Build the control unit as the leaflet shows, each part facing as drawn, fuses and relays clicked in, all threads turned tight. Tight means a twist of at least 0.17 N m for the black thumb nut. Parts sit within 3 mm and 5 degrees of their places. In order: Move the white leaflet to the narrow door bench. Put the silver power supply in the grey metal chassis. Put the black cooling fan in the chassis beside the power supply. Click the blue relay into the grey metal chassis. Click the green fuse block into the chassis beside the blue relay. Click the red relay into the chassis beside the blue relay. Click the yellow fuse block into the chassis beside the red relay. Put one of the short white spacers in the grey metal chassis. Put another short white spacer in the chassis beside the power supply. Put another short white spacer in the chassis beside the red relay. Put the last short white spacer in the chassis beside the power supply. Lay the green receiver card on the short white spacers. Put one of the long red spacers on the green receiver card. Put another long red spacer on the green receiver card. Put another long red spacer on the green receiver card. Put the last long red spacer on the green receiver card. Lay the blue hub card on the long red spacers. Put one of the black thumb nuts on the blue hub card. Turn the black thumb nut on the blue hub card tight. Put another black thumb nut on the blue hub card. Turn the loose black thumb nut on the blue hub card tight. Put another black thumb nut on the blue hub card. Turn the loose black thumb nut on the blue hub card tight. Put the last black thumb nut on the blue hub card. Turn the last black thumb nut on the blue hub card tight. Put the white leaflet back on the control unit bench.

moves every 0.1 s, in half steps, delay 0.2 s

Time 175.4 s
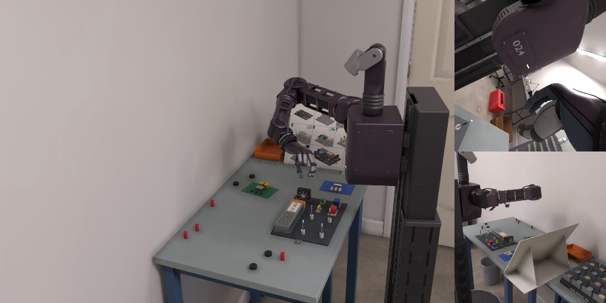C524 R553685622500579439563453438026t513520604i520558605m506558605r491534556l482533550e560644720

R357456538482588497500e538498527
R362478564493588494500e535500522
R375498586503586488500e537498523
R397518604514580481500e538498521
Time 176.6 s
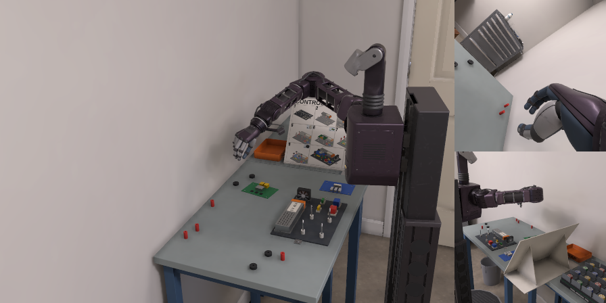C524 R504686664464593492440470425025t513520604i520558605m506558605r491534556l482533550e579643731

R547518525505498466500
R541510515503496474500
R533506509501496480500
R522502504501496488500
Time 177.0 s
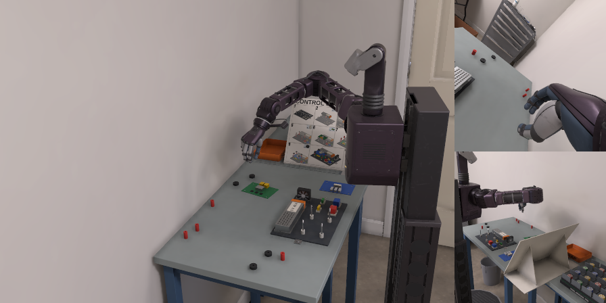C524 R514693673490599499434493425025t513520604i520558605m506558605r491534556l482533550e583643733

hold
R502500499501500498500
hold
hold
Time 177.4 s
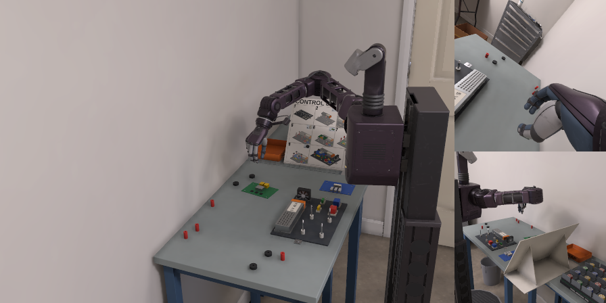C524 R519693674500600500435500424025t513520604i520558605m506558605r491534556l482533550e585643734

R502512509500512500500t500491500i500509500m500509500
R502528521500526500500t500490500i500510500m500511500
R504544538500546500500
R503554549500564500500
R505560551500576500500
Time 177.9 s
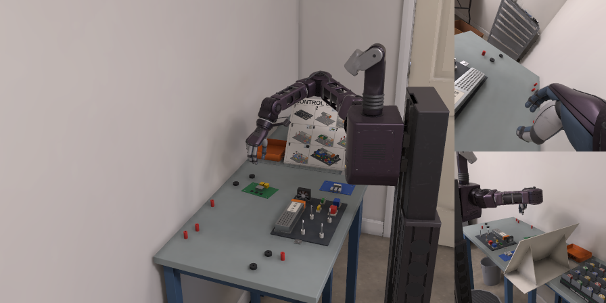C524 R519696676500600500429500429039t513514604i520565606m506565605r491534556l482533550e586644734

R505558549500582500500i500501500
R504556547500584500500
R502554546502584501500
R502558546502584501500e480520497
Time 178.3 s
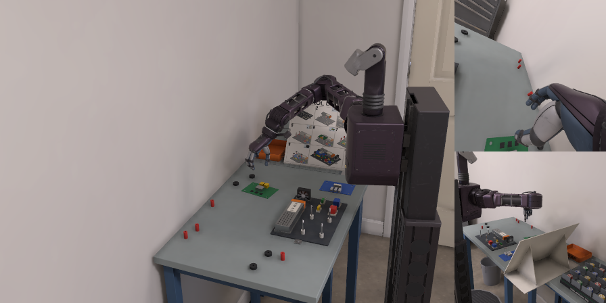C524 R520707687501600500405501470046t513510604i520568605m506569605r491534556l482533550e592649736

R500560546502582501500
R500562544500576500500
R502560538500564500500
R501548525502546501500
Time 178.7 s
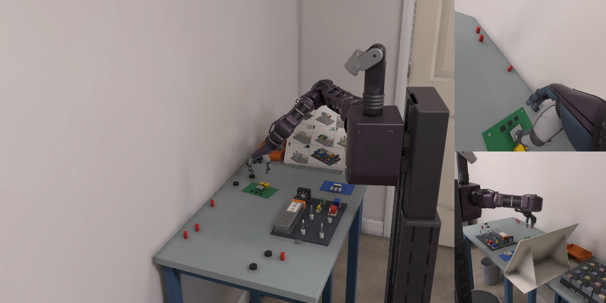C524 R521719696501600500404501526046t513510604i520569605m506569605r491534556l482533550e589654735

R501532513502528501500
R501516504502514501500
hold
R501500498
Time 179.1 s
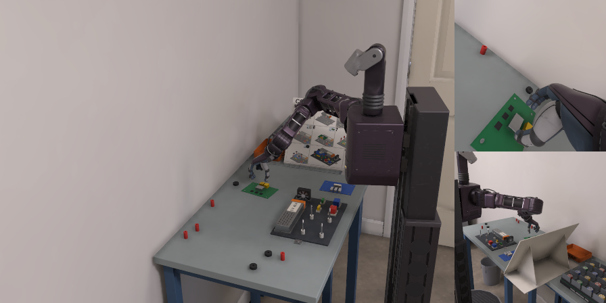C524 R521729702500600500418500557046t513510604i520569605m506569605r491534556l482533550e584658734

hold
hold
R501508498
R500520500
R502536501
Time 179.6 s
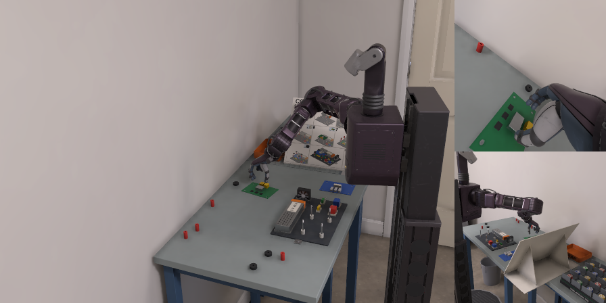C524 R521730702500600500419500559046t513510604i520569605m506569605r491534556l482533550e583659733

R500544500499500502500e491516495
R501540498e491514495
R500526500e493508496
R501512498
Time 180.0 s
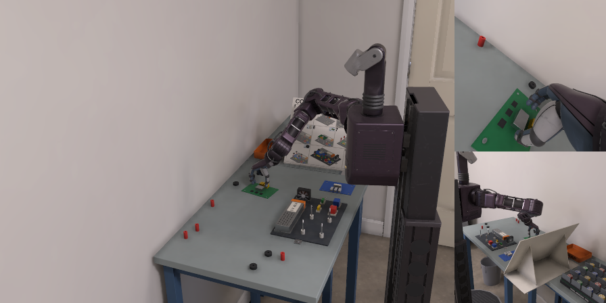C524 R521736703500600500419500559046t513510604i520569605m506569605r491534556l482533550e582662733

hold
hold
hold
Rt500506501i500495500m499495500
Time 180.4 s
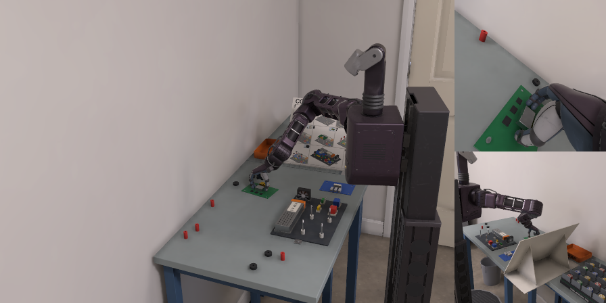C524 R521740703500600500419500559046t513510604i520569605m506569605r491534556l482533550e581663732

R501500498
Rt500505500i500495500m500495500
Rt500505500i500495500m500495500
Ri500494500m500495500
Rt499504500i500494500m500495500
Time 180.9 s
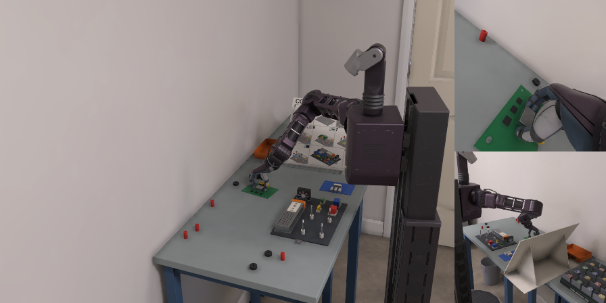C524 R521740703500600500419500559035t513516605i520563605m505564605r491534556l482533550e581663732

Rt499502500i500499500m500495500
Rt500504499i499498499m500498499
Rt501512497i499495498m500496498r500500498l500500499
Rt502518495i499491498m500493497l501500498
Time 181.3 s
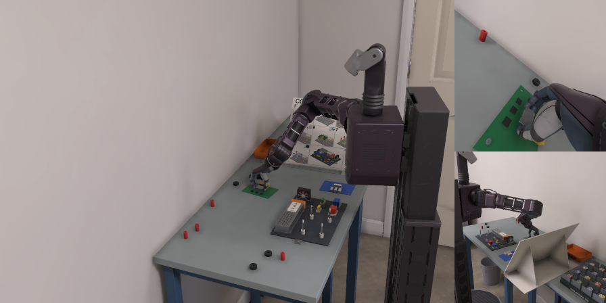C524 R521740703500600500419500559030t513517605i520560606m505559606r491534556l482533550e581663732

R501490498500496500500t502519495i499490498m500492497r500500498
R501476496500492500500m500491497r500500498l501500498
R508462488500476500500r500500498l500500498
R519456476500452500500r500500498
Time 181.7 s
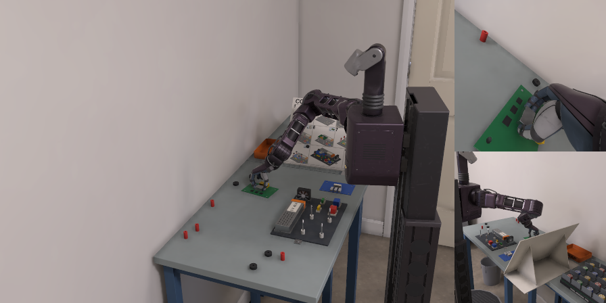C524 R521739703500600500418500558027t513519604i520559605m506559605r491534554l483533548e581663732

R530458467500432500500r500500498l500500498
R533466461500424500500
R534474460500420500500r500500498l500501498
R531478461500418500500
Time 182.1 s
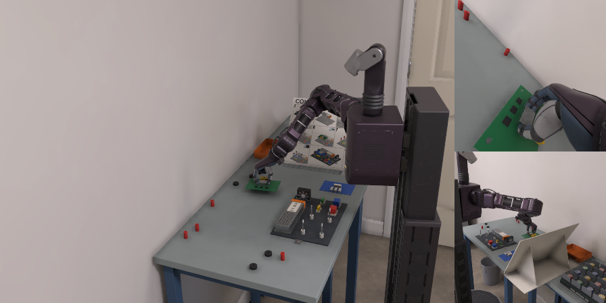C524 R525731698500600500404500527027t513519604i520559605m506559605r492534551l482533546e589659735

R531482463500418500500r500501498l500501498
R531484463498418499500
R531486463498420499500e518494501
R528486464500420500500r500501498l500501499e508498500
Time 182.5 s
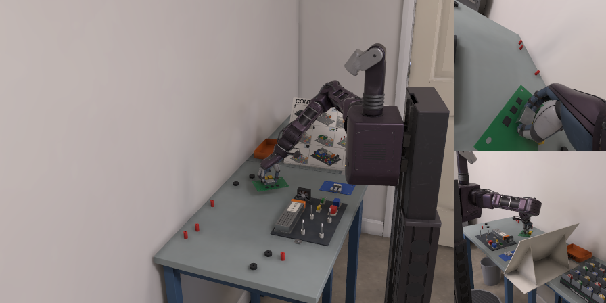C524 R531727691500600500404500472027t513519604i520559605m506559605r492535549l482534544e599656737

R527486464500420500500e496502499
R527486462500418500500e482496499
R529488462500418500500
R529486462500418500500
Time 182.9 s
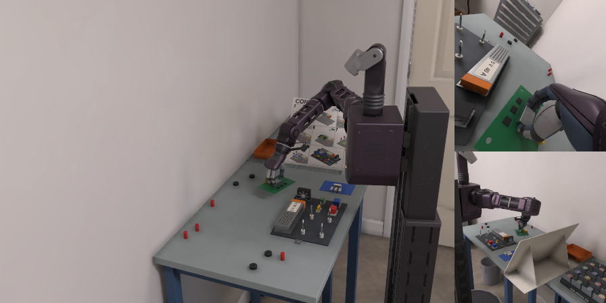C524 R537724684500600500433500426027t513519604i520559605m506559605r492536547l482535543e601655738

R531486463498418499500
R531486463498418499500
R531486461500418500500
R532486457500418500500e437490487
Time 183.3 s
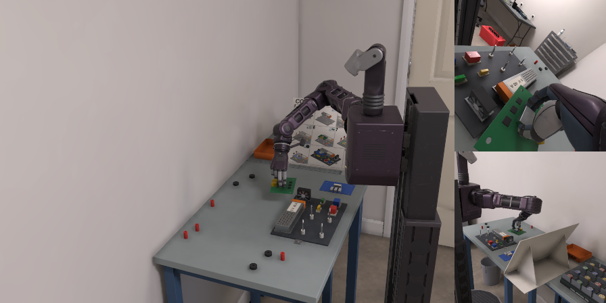C524 R543722677500600500482500402027t513519604i520559605m506559605r492536547l482535542e595654737

R535484456500420500500
R537484454500422500500
R534486460500434500500
R528488466500452500500
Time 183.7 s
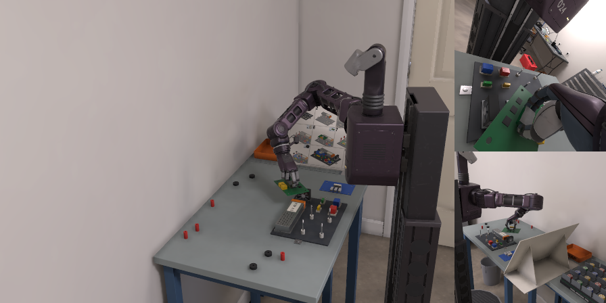C524 R549719669500600500537500407027t513519604i520559605m506559605r492536547l482535542e583653734

R518492478500472500500
R509496488500488500500
hold
hold
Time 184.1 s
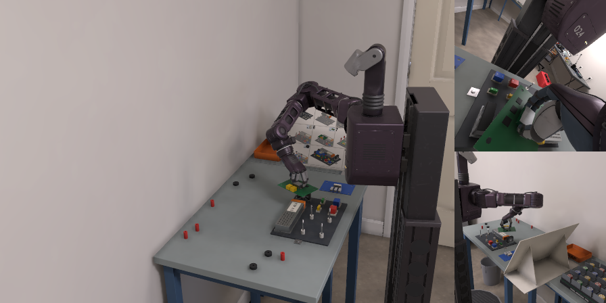C524 R554717664500600500563500423027t513519604i520559605m506559605r492536547l482535542e574652730

B500500501
B499499508
B499498520
B498496535
B497494548
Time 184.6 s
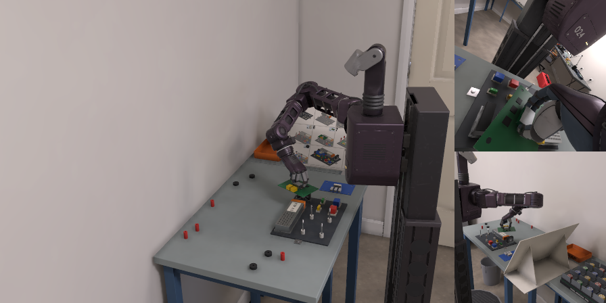C524 R554717663500600500564500423027t513519604i520559605m506559605r492536547l482535542e573652730

B496493559
B496492567
B496492573
B496492574
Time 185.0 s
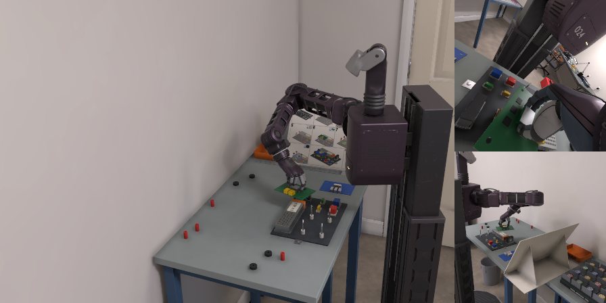C524 R550717656500600499574500432027t513519604i520559605m506559605r492536547l482535542e560652725

B495492572
B495492567
B496493561
B497494550
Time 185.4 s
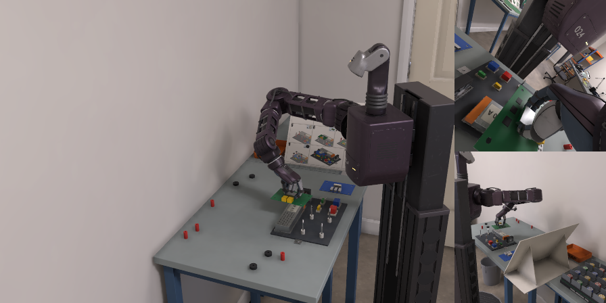C524 R546717644500600500587500450027t513519604i520559605m506559605r492536547l482535542e541652713

B498495537
B499497523
hold
hold
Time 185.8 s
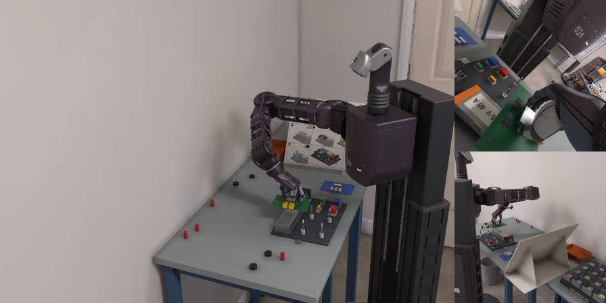C524 R544717635500600500593500464027t513519604i520559605m506559605r492536547l482535542e529652702

hold
hold
R502498499500498500500
R507490498500488500500
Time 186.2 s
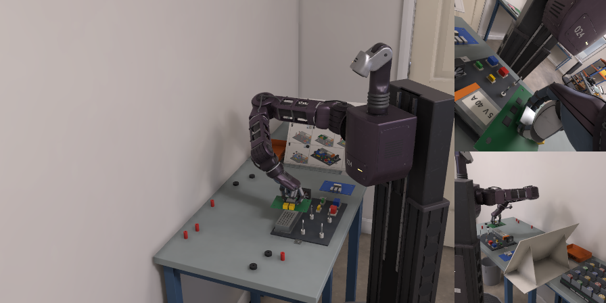C524 R544717634500600500594500465027t513519604i520559605m506559605r492536547l482535542e528652701

R514480494500476500500
R528478487500454500500
R542484482500436500500e464486434
R550492483502424501500e458474412
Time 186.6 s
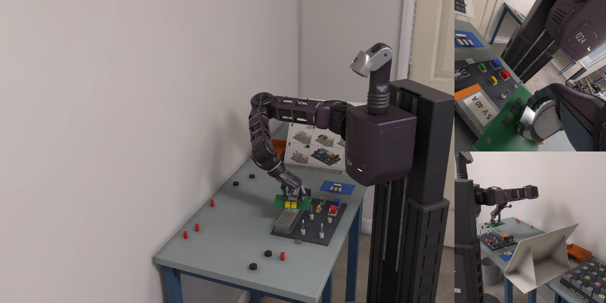C524 R546715633500600499597500476027t513519604i520559605m506559605r492536547l482535542e527652699

R550496483502422501500e461458394
R550500483500420500500e467452379
R548502482500418500500e475456373
R550504483500418500500e488460362
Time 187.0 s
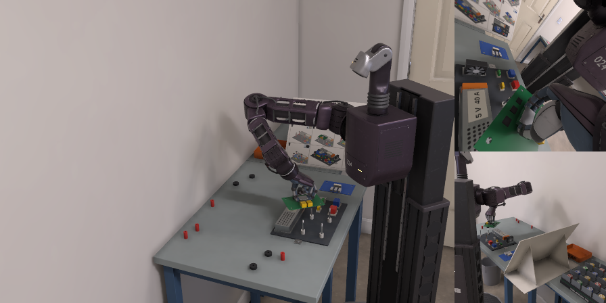C524 R555713630500600500596500527027t513519604i520559605m506559605r492536547l482535542e519647683

R550510483502420501500e500476357
R550518485502422501500e509498361
R545526485500428500500e512518379
R532532490498452499500e513526416
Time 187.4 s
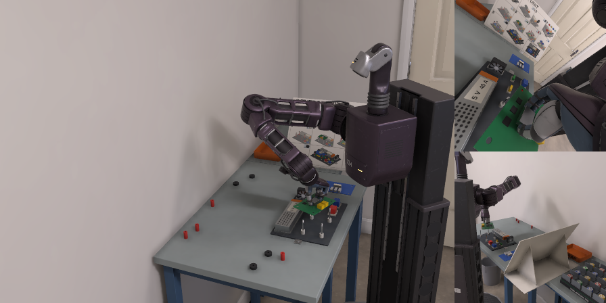C524 R565715627499600501567500574027t513519604i520559605m506559605r492536547l482535542e516639656

R514530495500478500500
R504520499500494500500
hold
hold
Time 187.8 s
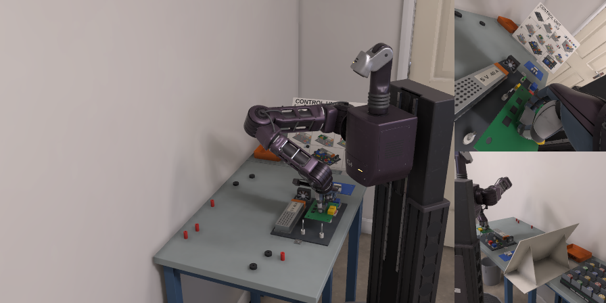C524 R570721625499600501543500590027t513519604i520559605m506559605r492536547l482535542e518643638

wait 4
R498502499
R493504502
R488508505
R483510508502500501500
